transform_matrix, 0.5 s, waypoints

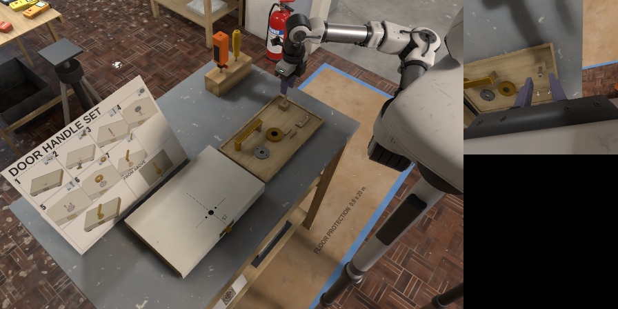R 647 -60 107, 0 0 -100, 16 -99 0, 32. Base. Camera 92 652 926, 45 -38 -81, -64 -77 0
matrix: 0.988 0.156 0.003 0.647 0.156 -0.988 0.003 -0.060 0.003 -0.002 -1.000 0.107; gripper: 0.032
base: 0.000 0.000 0.000

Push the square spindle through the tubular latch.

matrix: 0.988 0.156 0.004 0.646 0.156 -0.988 0.003 -0.059 0.004 -0.002 -1.000 0.090; gripper: 0.022
